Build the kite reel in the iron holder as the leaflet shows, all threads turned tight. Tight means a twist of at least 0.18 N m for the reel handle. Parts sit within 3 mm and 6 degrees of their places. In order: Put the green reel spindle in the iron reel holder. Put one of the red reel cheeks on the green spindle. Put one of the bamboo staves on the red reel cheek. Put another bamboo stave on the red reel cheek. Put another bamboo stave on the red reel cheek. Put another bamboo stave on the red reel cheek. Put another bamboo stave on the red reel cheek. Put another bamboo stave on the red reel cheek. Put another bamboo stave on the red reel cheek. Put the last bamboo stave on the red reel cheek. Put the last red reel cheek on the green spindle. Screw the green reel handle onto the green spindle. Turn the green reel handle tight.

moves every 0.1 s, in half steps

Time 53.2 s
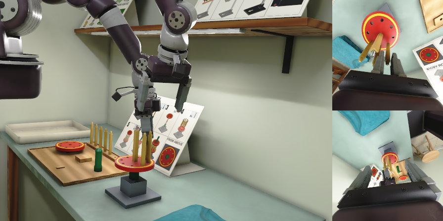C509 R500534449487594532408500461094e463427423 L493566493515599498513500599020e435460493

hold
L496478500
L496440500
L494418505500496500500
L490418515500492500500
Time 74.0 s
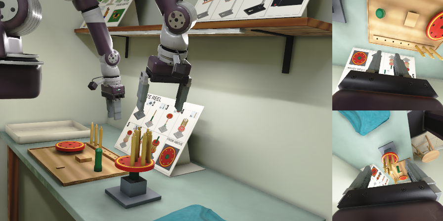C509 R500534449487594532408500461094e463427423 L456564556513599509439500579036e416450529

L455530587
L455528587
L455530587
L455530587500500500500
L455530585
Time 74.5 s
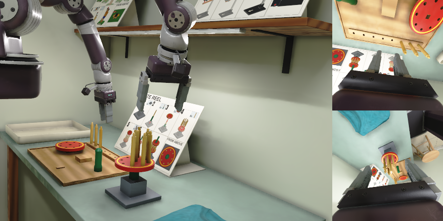C509 R500534449487594532408500461094e463427423 L444573580513599509439501579036e409460545

L459530571
L467526550
L480514524
L493504507
hold
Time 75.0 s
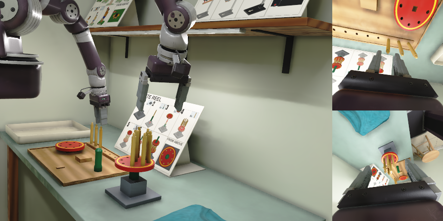C509 R500534449487594532408500461094e463427423 L437578592513599509439500579036e404467551

hold
hold
hold
hold
hold
L500498496
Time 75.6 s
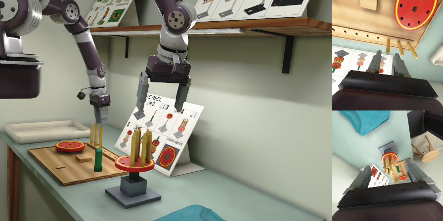C509 R500534449487594532408500461094e463427423 L437578592512599510439500579036e405467551

hold
hold
hold
L498524500
L498548500
L500554500
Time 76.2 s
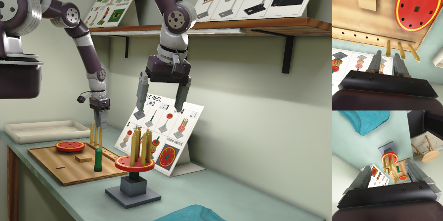C509 R500534449487594532408500461094e463427423 L437584592512599509439500579036e405472552

L500546500
L498526498
hold
hold
L500496498502498500464
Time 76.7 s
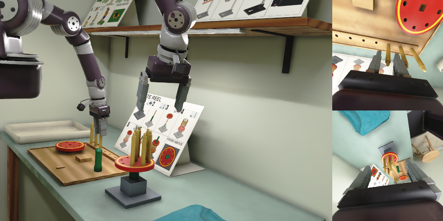C509 R500534449487594532408500461094e463427423 L437590592512599509439500579036e406477553

L500498500
L498498500500500500500
Re502504500 Le503498506
L500492498
L500454496
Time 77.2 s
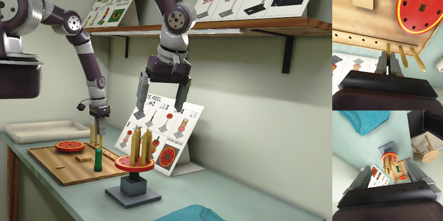C509 R500534449487594532408500461094e463428423 L437590592512599510438500579012e406476553

L503414490
L512420457
L524444421
L530462406
L534470400
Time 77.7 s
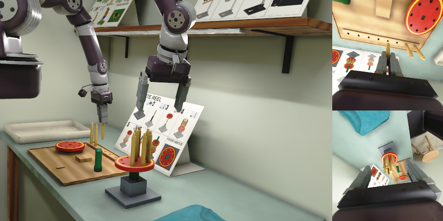C509 R500534449487594532408500461094e463428423 L442573578512599511438499579012e409458544

L532474398
L532474398
L532476400
L532474398
L531474396
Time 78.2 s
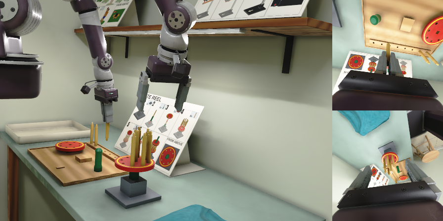C509 R500534449487594532408500461094e462428423 L451566551512599511438499579012e417448527

L532474398
L532476400
L534476398
L532476398498502500500
L532474398
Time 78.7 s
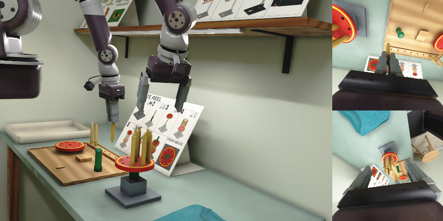C509 R500534449487594532408500461094e463428423 L461560523512599510439500579012e421443508

L530474398
L532476400
L532480402500500500500
L528484407
L526490417
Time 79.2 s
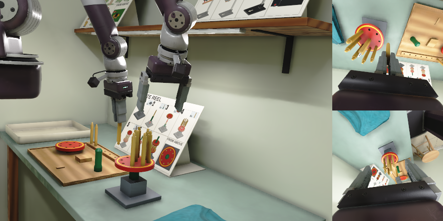C509 R500534449487594532408500461094e463428423 L470554497512599511439499579012e422441491

L523494427
L521500433
L520508438
L512528459
L502542482
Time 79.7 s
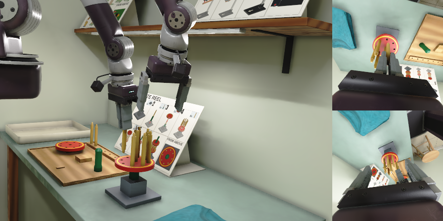C509 R500534449487594532408500461094e463428423 L476557480512599510439499579012e426446481

L498528496
L496508500
hold
hold
L498498500
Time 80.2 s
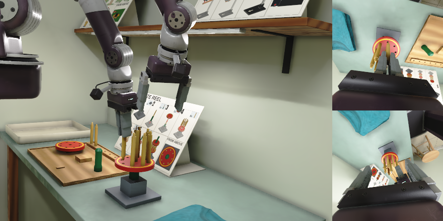C509 R500534449487594532408500461094e462428423 L476561479512599510439500579012e427449481

hold
hold
hold
hold
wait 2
L498504500
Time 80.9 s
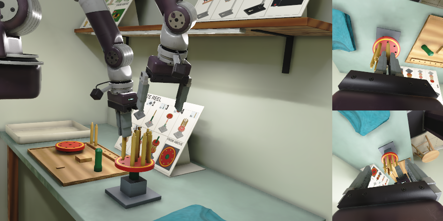C509 R500534449487594532408500461094e463428423 L476561479512599510439500579012e427449481

L500512500
L500516500
L498516500
L496514500
L496512500
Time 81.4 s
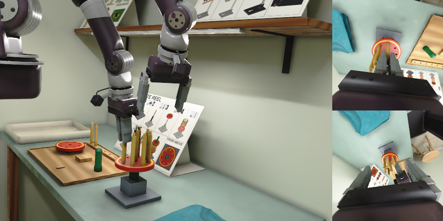C509 R500534449487594532408500461094e463428423 L476565479512599510439500579012e428452480

hold
hold
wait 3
L496498502
hold
hold
